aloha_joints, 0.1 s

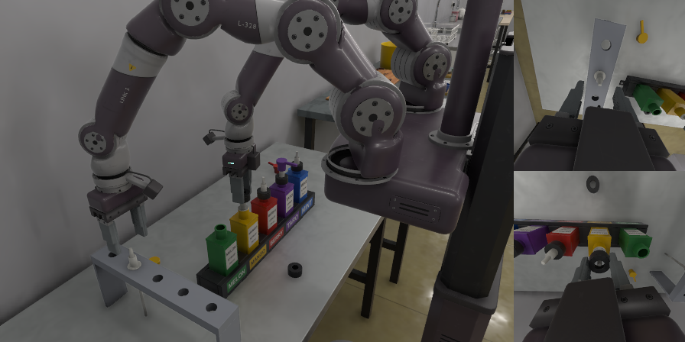R joints -47 40 31 75 0 34 -145, 364 136 210, 0 0 -100, -22 98 0, 37. L joints 32 39 26 80 0 35 -31, 439 422 230, 0 0 -100, 1 -100 0, 56. Torso joints 855. Base. Camera -121 768 688, 50 -73 -46, -83 -56 -3
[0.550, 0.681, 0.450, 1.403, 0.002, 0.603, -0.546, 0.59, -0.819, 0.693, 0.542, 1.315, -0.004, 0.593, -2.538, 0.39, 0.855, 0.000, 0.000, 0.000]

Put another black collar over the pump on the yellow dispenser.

[0.550, 0.681, 0.450, 1.403, 0.002, 0.603, -0.547, 0.59, -0.819, 0.717, 0.549, 1.303, -0.004, 0.571, -2.537, 0.28, 0.855, 0.000, 0.000, 0.000]
